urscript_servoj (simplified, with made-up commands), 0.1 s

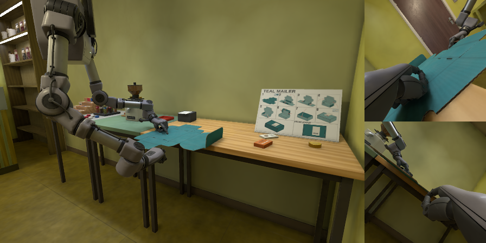R joints -12 23 69 129 -49 -121, 371 -254 723, 51 41 -76, 59 48 65, 0, tips 33 78 95, 26 110 121, 5 40 64, -11 38 59, -27 36 54. L joints 4 -1 79 62 -63 -84, 459 76 761, 19 -40 -90, -41 80 -44, 0, tips 32 -82 90, 27 -112 121, 5 -40 64, -11 -37 59, -27 -36 54. Torso joints 692. Base. Camera 212 -1091 1110, 30 93 -21, 95 -32 -2
right: servoj([-0.2066, 0.4047, 1.1968, 2.2451, -0.8525, -2.1160])
right: rq_move(255)
right: set_thumb([0.033, 0.078, 0.095])
right: set_index([0.026, 0.110, 0.121])
right: set_middle([0.005, 0.040, 0.064])
right: set_ring([-0.011, 0.038, 0.059])
right: set_little([-0.027, 0.036, 0.054])
left: servoj([0.0735, -0.0192, 1.3733, 1.0874, -1.0958, -1.4577])
left: rq_move(255)
left: set_thumb([0.032, -0.082, 0.090])
left: set_index([0.027, -0.112, 0.121])
left: set_middle([0.005, -0.040, 0.064])
left: set_ring([-0.011, -0.037, 0.059])
left: set_little([-0.027, -0.036, 0.054])
set_torso([0.692])
set_base([0.000, 0.000, 0.0000])

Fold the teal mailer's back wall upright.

right: servoj([-0.1983, 0.4003, 1.1879, 2.2395, -0.8542, -2.1156])
right: set_little([-0.027, 0.036, 0.055])
left: servoj([0.0751, -0.0235, 1.3483, 1.0690, -1.0842, -1.4738])
left: set_thumb([0.032, -0.068, 0.104])
left: set_index([0.026, -0.101, 0.124])
left: set_little([-0.027, -0.036, 0.055])
set_torso([0.691])
set_base([0.000, 0.000, 0.0001])
